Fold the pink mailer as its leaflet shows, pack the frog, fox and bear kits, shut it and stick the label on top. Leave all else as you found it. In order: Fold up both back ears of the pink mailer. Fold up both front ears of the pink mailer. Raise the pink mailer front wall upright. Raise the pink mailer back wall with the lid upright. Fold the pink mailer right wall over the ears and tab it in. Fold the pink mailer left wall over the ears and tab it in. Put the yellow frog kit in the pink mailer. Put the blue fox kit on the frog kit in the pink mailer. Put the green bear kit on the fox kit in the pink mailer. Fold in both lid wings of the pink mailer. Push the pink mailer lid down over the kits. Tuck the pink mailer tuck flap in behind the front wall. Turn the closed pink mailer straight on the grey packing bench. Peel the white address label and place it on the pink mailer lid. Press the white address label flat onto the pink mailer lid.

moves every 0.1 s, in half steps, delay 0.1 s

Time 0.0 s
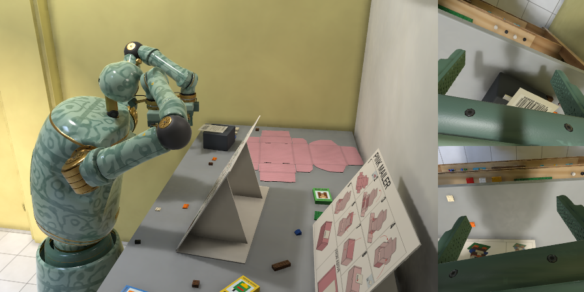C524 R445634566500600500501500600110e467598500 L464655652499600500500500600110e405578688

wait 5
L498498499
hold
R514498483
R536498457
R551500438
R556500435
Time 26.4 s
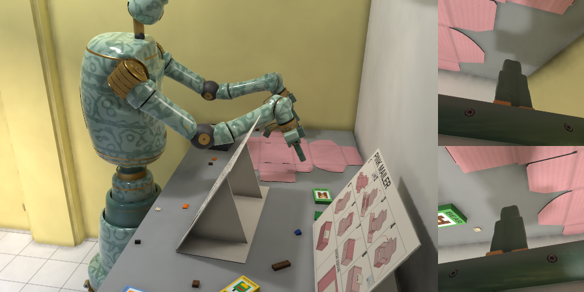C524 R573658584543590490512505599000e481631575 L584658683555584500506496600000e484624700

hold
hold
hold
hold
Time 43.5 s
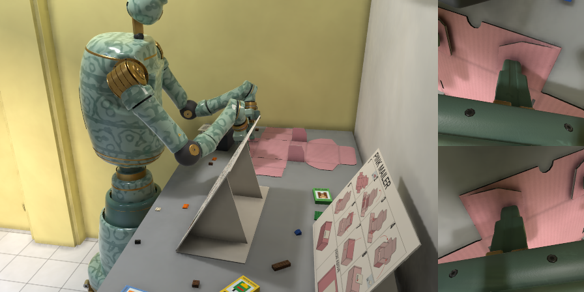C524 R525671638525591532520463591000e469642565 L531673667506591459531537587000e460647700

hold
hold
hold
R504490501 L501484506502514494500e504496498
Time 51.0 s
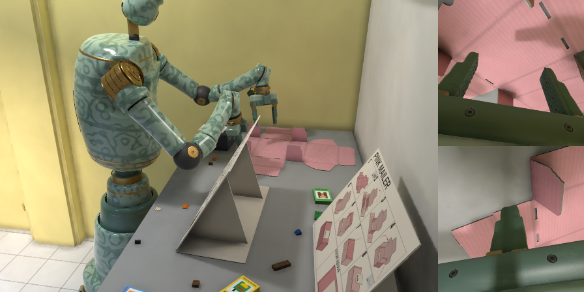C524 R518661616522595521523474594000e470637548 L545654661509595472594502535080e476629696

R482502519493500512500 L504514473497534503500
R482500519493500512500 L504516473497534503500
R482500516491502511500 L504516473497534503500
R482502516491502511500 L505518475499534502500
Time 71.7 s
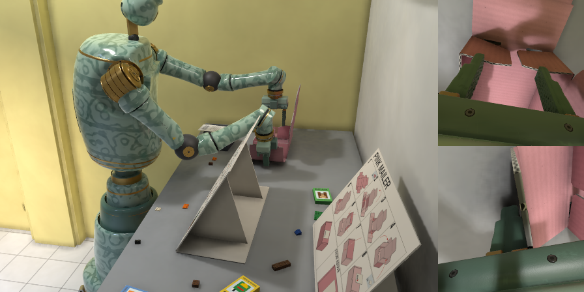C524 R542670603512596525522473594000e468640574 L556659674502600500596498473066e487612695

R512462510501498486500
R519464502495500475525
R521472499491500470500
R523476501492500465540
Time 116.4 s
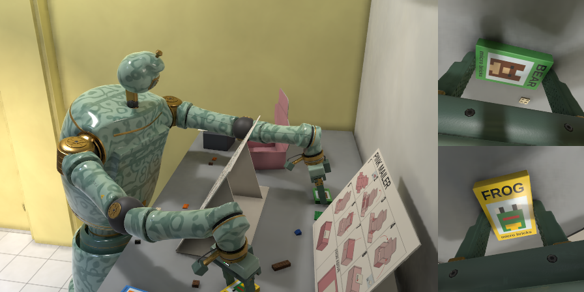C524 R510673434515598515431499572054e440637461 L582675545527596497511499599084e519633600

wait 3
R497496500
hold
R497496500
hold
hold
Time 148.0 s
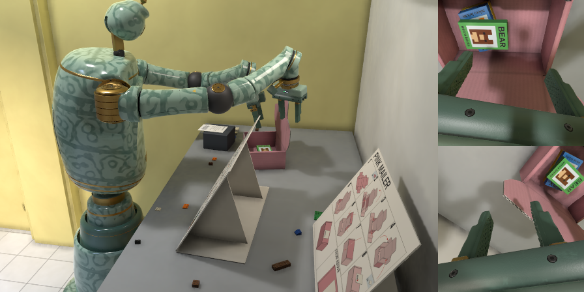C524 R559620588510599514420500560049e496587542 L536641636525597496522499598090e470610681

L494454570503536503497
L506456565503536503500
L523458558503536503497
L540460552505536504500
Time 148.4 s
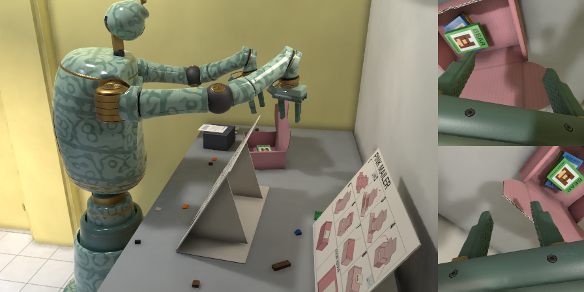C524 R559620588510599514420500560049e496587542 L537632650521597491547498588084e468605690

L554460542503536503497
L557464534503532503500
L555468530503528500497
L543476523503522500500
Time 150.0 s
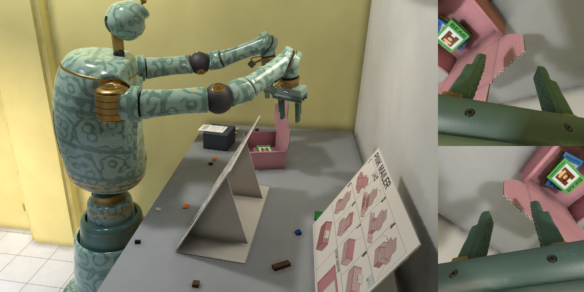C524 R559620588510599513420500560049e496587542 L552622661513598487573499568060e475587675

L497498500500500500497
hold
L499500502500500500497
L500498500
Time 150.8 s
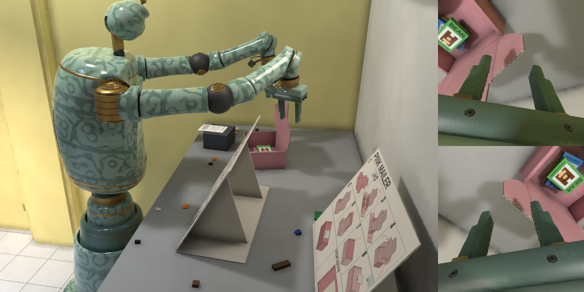C524 R559620588510599513420500560049e496587542 L552622662514598488573498568050e475588674

L500498500e504512483
L499498502e502510481
Le502510481
hold
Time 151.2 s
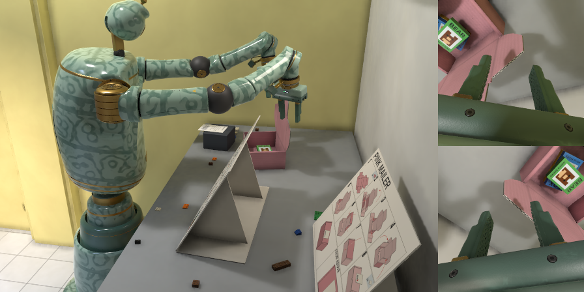C524 R560620588510599513420500560049e496587542 L552622662514598487573499568050e476591671

hold
hold
R498526509501500498495 L507528498
R499552514503500497500 L515556497499500502494
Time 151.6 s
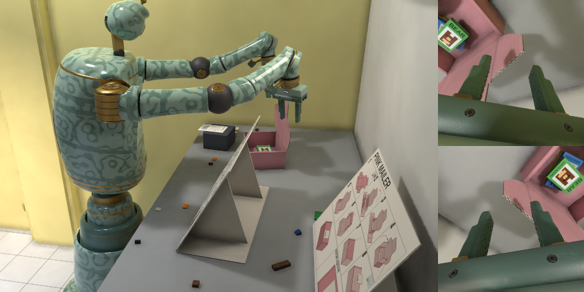C524 R559620588510599514420500560049e496587542 L552622662514598488573498568050e476591669

R503564513 L515566497
R504554508 L511556496
R501530506 L504532498
R499508502500500497472 L498508499501500498472
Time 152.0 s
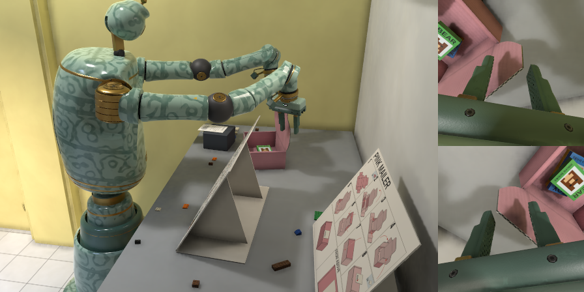C524 R560633591511598514420500560044e496594542 L555636661512598487573500568044e476593667

R490498500 L490498497
R481498498500502500490 L480500499500500500490
R477498502 L478500498
R477498502500500500495 L477498497500498500495
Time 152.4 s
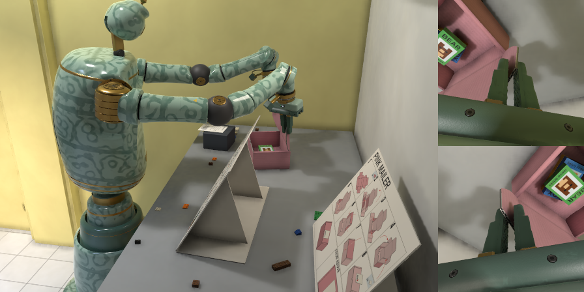C524 R558633591512598514420501560009e496596540 L553636660513598487574499567009e475599669

R478498505500500500495 L476498491
R480498502 L478500495e493534499
L486500499
R496498499
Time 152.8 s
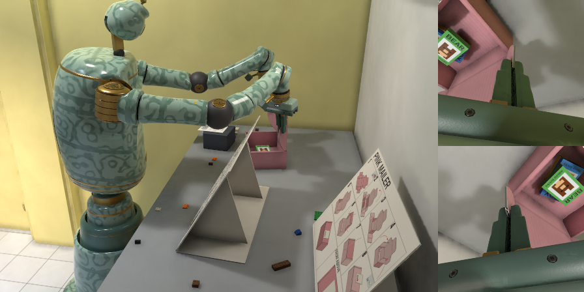C524 R553633592512598514420501560002e496597537 L548636658513598487574499568003e474607670

hold
hold
R485498493500516500500 L485500487500484500500
R470498489501530498500 L471500476500470500500
R469500490503536497500 L469500472498464499500
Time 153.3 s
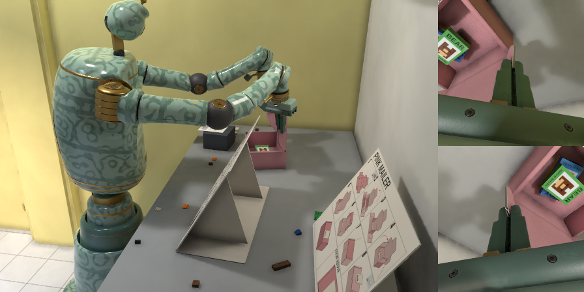C524 R552633592513598513423501563002e496598535 L547636657514598488571499571002e473610670

R473500496503538497500 L473502476497462497500e487538503
R477500499503538497500 L478502477497462497500e489524514
R479500501503536497500 L481500476498464499500e491514521
R482500500503536497500 L480500473498464499500e494506523
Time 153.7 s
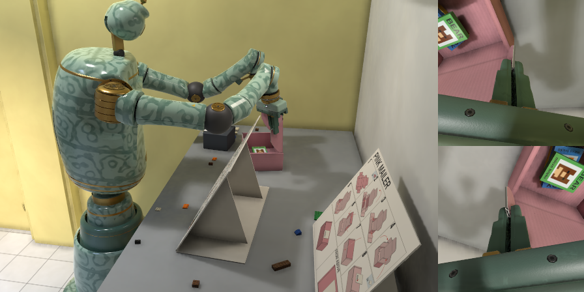C524 R547634591518598511442502581002e495598529 L542636652519598491549498587003e470618671

R482500500503538497500 L480502473497464497500e492502525
R482500503503536497500 L482502475496466499500e494496523
R484500507504536495500 L485502477497466497500e498494522
R485500509504536495500 L486502476495464496500e499494520
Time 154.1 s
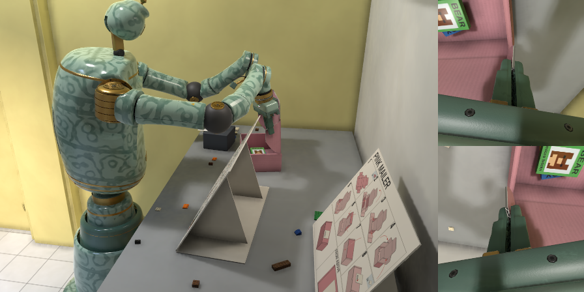C524 R543634591523597506466502594002e495597527 L538637647524597496525498597002e468619676

R485500506504534495500 L486504476494466495500e497498513
R481502505506532492500 L482506475494468492500e492510506
R477506502506530487500 L479508472495470488500
R474510497505526481500 L475512474497476482500
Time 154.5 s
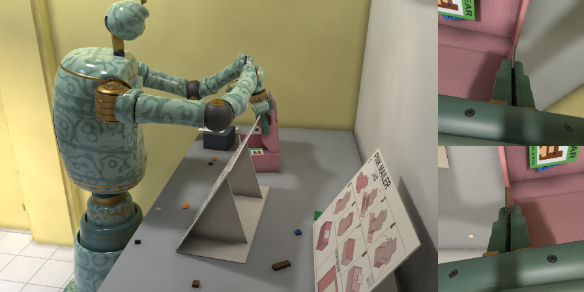C524 R540635592529596502491500600002e495595526 L535637642529596501499499600002e468619679

R469512493505518475500 L471516476496484476500
R466516488506508471500 L467520478499492470500
R465520486504500467500 L466524482501498467500
R466522485502498466500 L467526483501502467500
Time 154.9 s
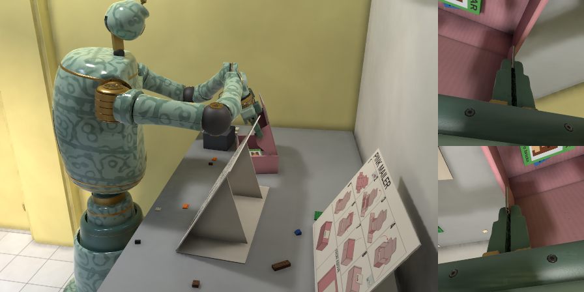C524 R534637591546589500505497600002e494597520 L530640637546589505485502599002e462627681

R467524486501496464500 L469526487502504466500e445562514
R474526491500496466500 L475526492504506464500e445554519
R480526496500496466500 L481526498505506465500e448536532
R486528499498494467500 L486528501505506465500e451522540
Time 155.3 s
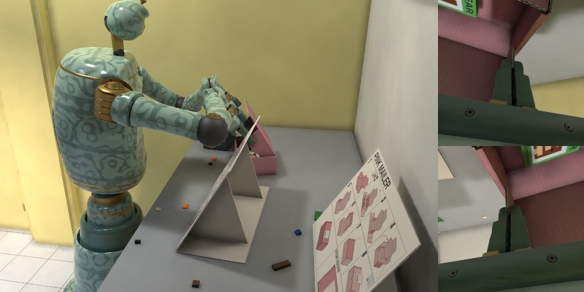C524 R528643588568573502503496600002e492603515 L523646634567574505487504599002e451640685

R487526497497494469500 L487526503505506468500
R491516498498496480500 L492516501505506481500
R497506500
R499502502
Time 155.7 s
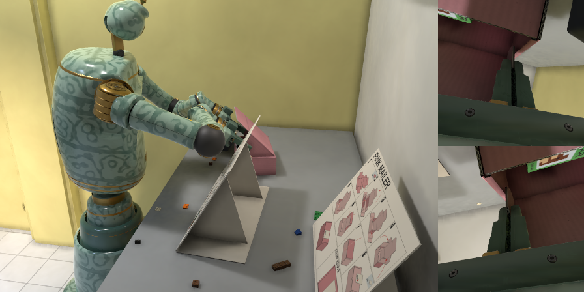C524 R525648587582557503498497600002e490610514 L521651635582558505492502600002e443643692

hold
L498498499500500500518
hold
hold
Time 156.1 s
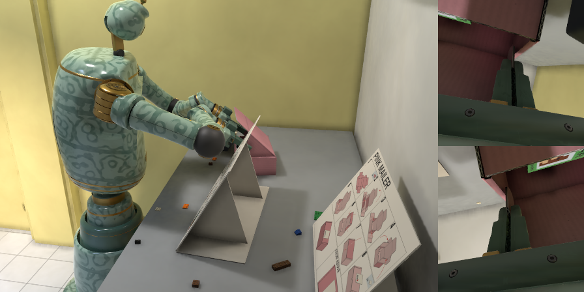C524 R525648587582557503498497600002e490611514 L521651635582557505492502600007e443643692

hold
L497496500
L477482502
L458470507502502501500
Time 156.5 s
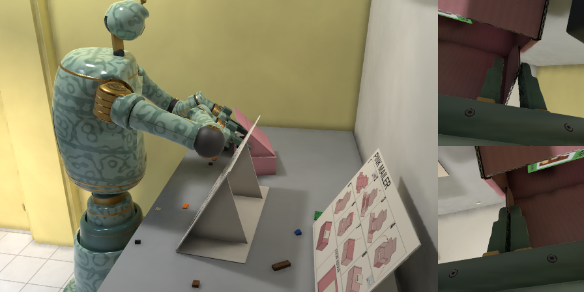C524 R525648587582557503498497600002e490611515 L520650635582557505492502600020e443643692

L463470529505510509500
L478478552512518517500
L495480563516522521500
L504480561517524524480
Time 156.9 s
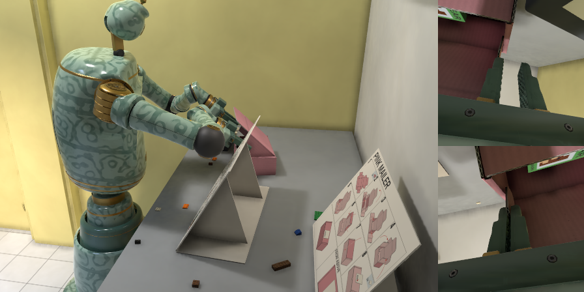C524 R525648587582557503498497600002e490611515 L514645642577564501502496600020e440641698

L512482546513526521500
L516484528512530517500
L519484515511532515500
L522482511514532514500
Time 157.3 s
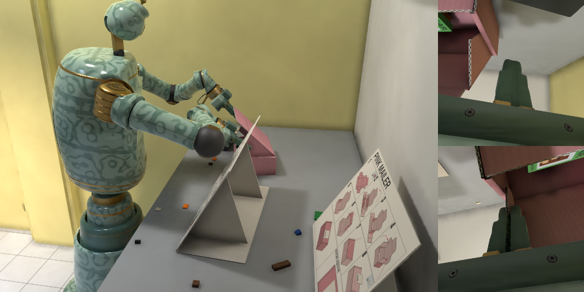C524 R525648587582557503498497600002e490611515 L516641651566575493524488596000e441631708

L525482508514532514500
L526482506511532515500
L526482503511532515500
L526484500511532515500
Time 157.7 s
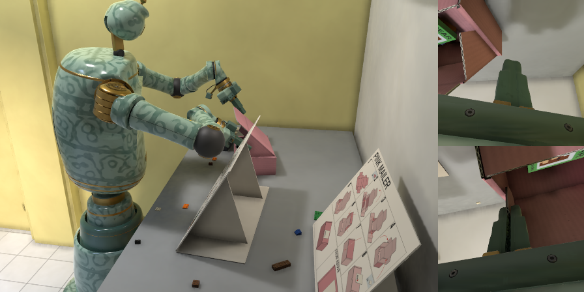C524 R525648587582557503498497600002e490611515 L522638653554583485548484586000e446623709

L525488495510534513500
L529490490510534510500
L536490478506534505500
L545492464504536501500
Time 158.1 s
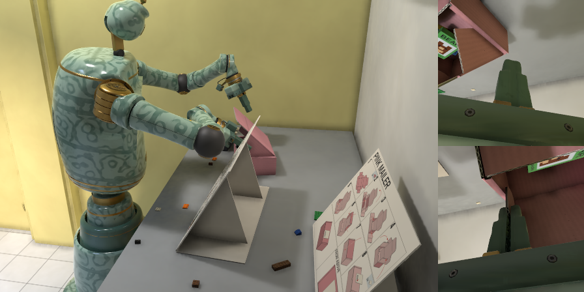C524 R525648587582557503498498600002e490611515 L528635651542589479569484570000e453618705

L545498454501536498500
L545502446501536498500
L544504443501536498500
L546504442503538497500
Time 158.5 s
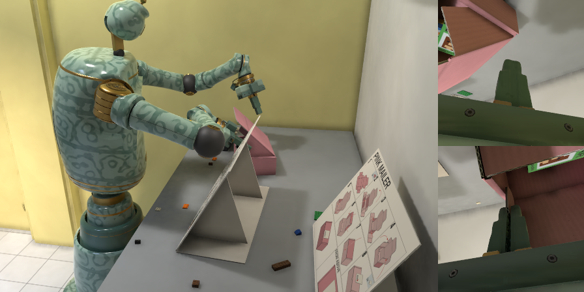C524 R525648587582557503498498600002e490611515 L538636641534589470586484548000e462616694

L544504443503538497500
L545504446500536497500
L542508446500536497500
L537516445501534498500
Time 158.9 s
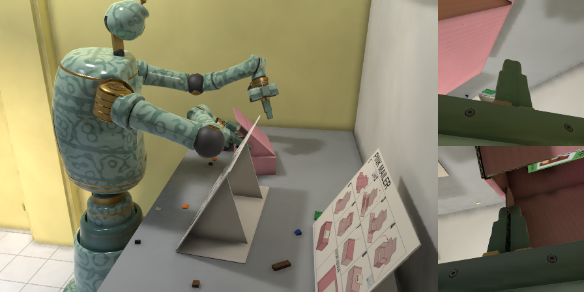C524 R525648587582557503498498600002e490611515 L547637629524589462596484522000e470611679

L531536443501526498500
L528558440501514498500
L520580444
L511586449
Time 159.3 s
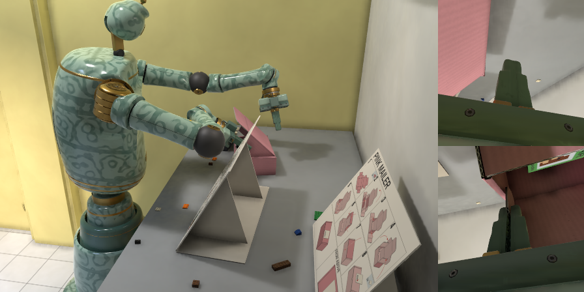C524 R525648587582557503498498600002e490611515 L554646616517589458599484505000e475605662

L504556473
L502520491
hold
hold
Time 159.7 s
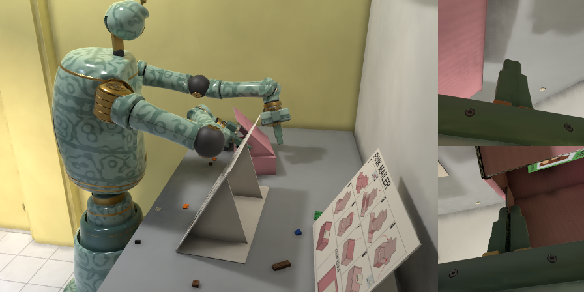C524 R525648587582557503498498600002e490611515 L554656611517589459598483505000e475607654

hold
hold
L494516501
L489532501
L486532501
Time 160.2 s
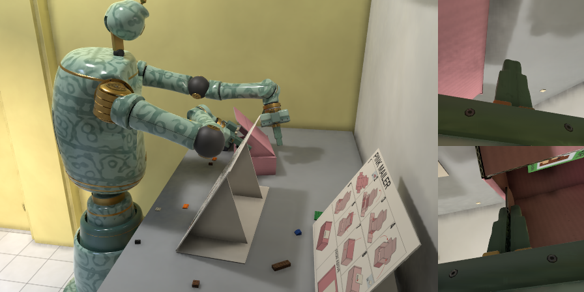C524 R525648587582557503498497600002e490611515 L553659611518589459598483506000e475608654

R500500500502500501518 L486522499
L490512500
hold
hold
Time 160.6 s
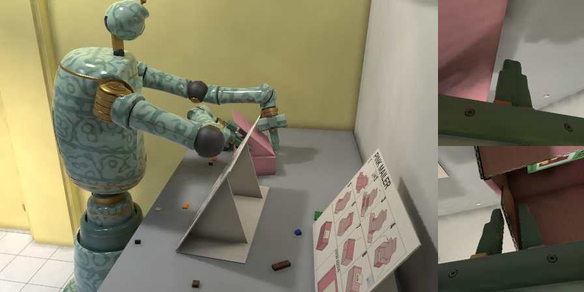C524 R525648587582557503498497600020e490611514 L551662611517589459598483506000e473614657

R496496499
R476482498
R456468497
R448468501498498506500
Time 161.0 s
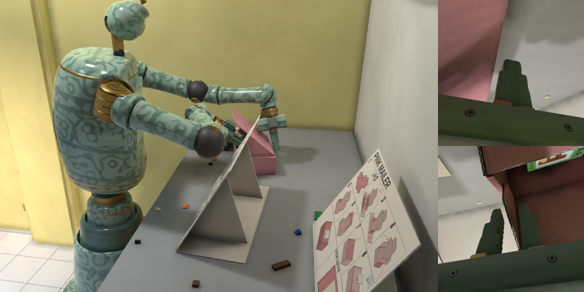C524 R522646587582557504498497600020e489611514 L551663611517590459599484506000e473613657

R451474503499498514500
R456482506498498524500e511476515
R458488507496498533500e514466514
R460490508495498537500
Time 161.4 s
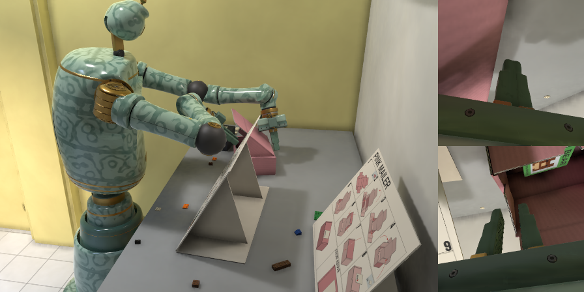C524 R512641588574567504497498600020e491609516 L551663611517590459599484505000e473614657

R461490509495498537530
R463490511495498537500 L498502499
R464488515497498539500 L497504497
R467484522498498537500 L493508496
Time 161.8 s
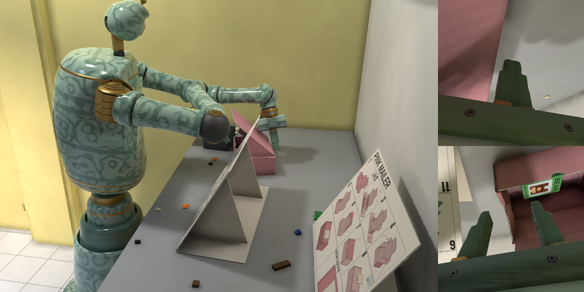C524 R503639590552585503496500600050e493601519 L551663611517590459599484505000e473614657

R468480526498498537500 L487512494
R473476530498500537500e507476532
R476476535498500537500 L497506497
R485476537498500537500
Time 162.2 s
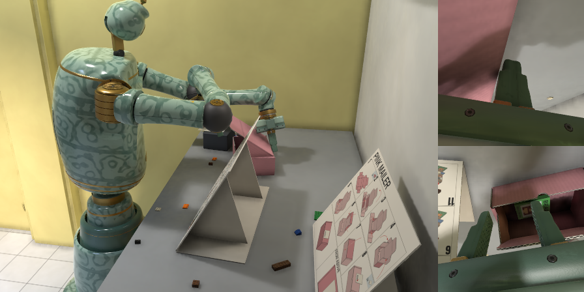C524 R497634596527596502495500600050e495595524 L549664611517590459599484505000e472616659

R491476536498500537500
R499474538498500537500
R510474542498500537500
R515474541499500536500e501492552
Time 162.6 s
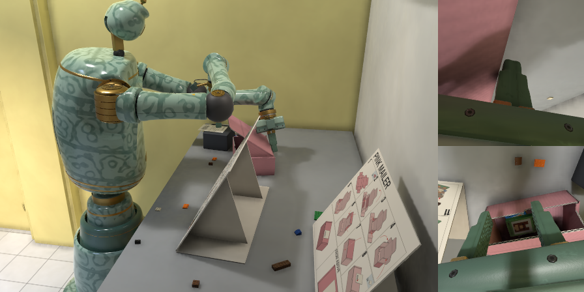C524 R496629604499600500495500600050e496590533 L549664611517590459599484505000e472616659

R516476537499500533500
R509486523499500520500
hold
R500500500500500500500
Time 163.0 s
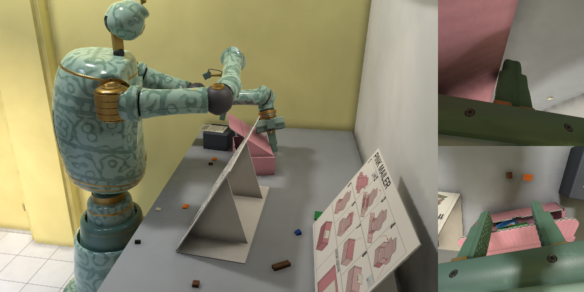C524 R499625611479598499495500600050e496588542 L549664611517590459599484505000e472616659

hold
hold
R500508497500500513500
R499516492500498526500
R499520489499498530500
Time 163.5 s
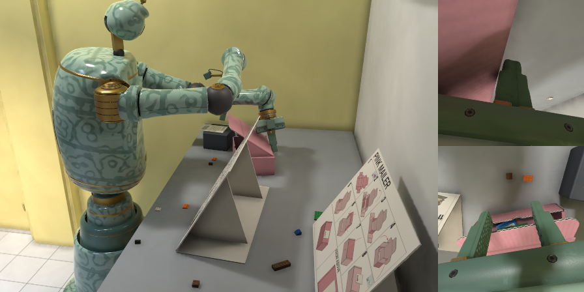C524 R499626611476597499495500600050e496588543 L549664611517590459599484505000e472616658

R498520490498498527500
R499522494499500517500
R501524498
R503526500
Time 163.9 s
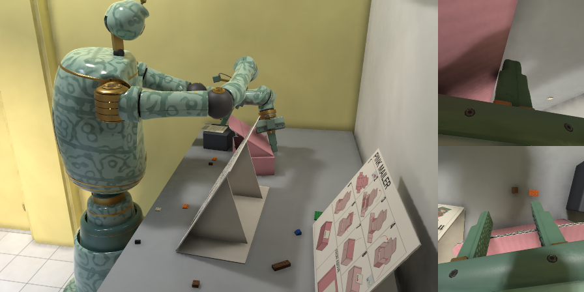C524 R499630609458591498494499600050e496592543 L549664611517590459599484505000e472616659

R503524500
R503524500501500496500
R506528499501498493500e498528499
R507530501500498490500
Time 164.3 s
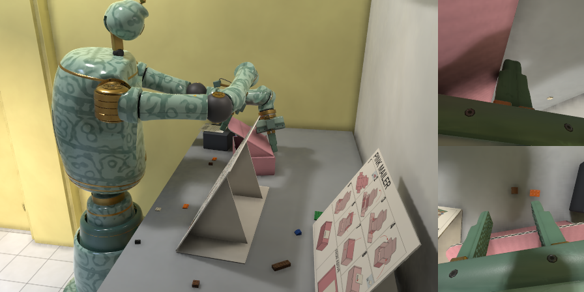C524 R498635609458591498495499600051e496595543 L549664611517590459598483505000e472616658

R510532500500500490500
R513534500501498486500 L498502496498500499500
R514536499502498481500
R517536498502498478500
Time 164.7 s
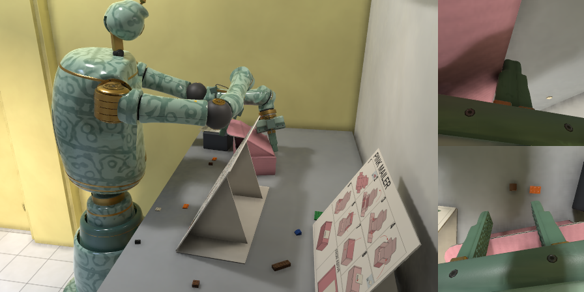C524 R498641609465594498495500600051e495600542 L550664611518590459598483505000e472616659

R520536501502498476500
R527536502502498473500
R533534501502500473500e491534498
R544526503502500473500
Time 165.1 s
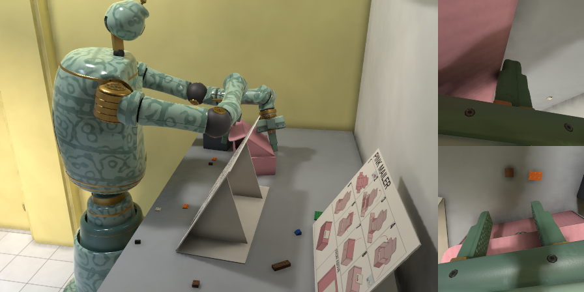C524 R501649609481598499494500600051e494606540 L550664611517590459599484505000e472616658

R551520504503498471500
R556508505501498470500
R554500503503500471500
R537494502501502480500
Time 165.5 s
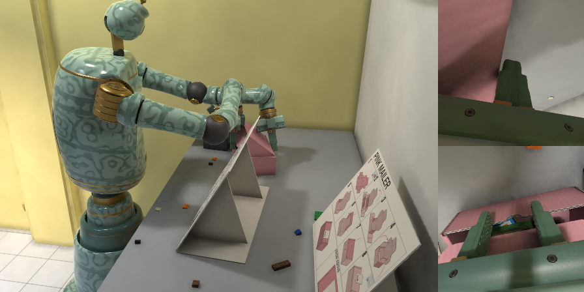C524 R510654610500600500494500600050e493611541 L549663611516590459599485504000e472615658

hold
R504494501501500496500 L500508497
hold
hold
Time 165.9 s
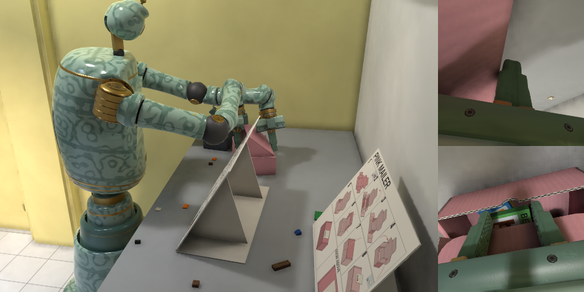C524 R515654610509600500494500600050e493612541 L549663611516590459599484504000e472615658

R496498499502498491500
R490500497504498483500
R490506497502498481500
R493510499500498487500e495520493
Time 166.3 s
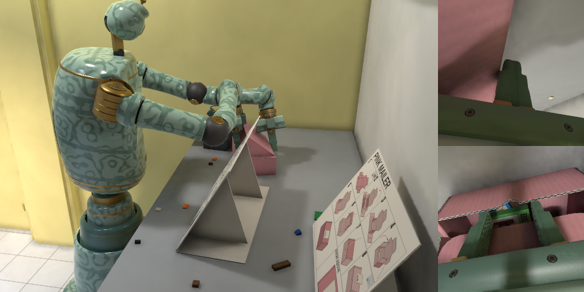C524 R514654610515599502493499600050e492613539 L549663611516590459599484505000e472616658

R497508500501500493500 L504518493
L506526489
L506536484
L506534484
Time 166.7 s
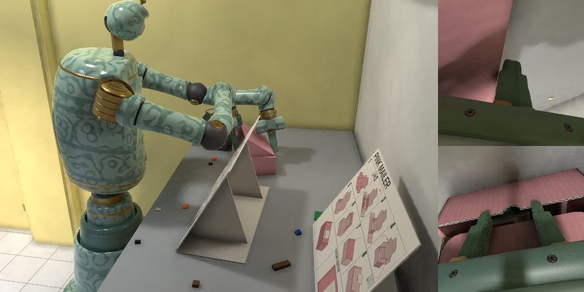C524 R513656610521598502492500600050e492615538 L550665610516590459599484505000e472615657

L505526488
hold
hold
hold
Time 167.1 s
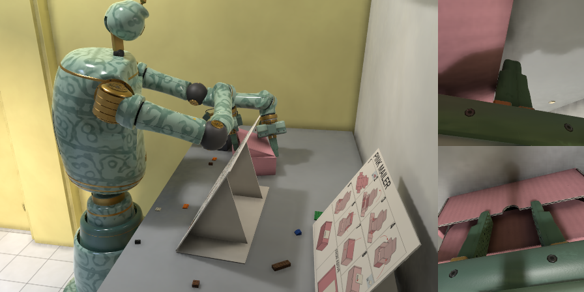C524 R512656610521598502492500600050e492615538 L550668608517590459599484505000e473615654

R485490496
R472474493
R482454488499498502500
R498442483499498504500
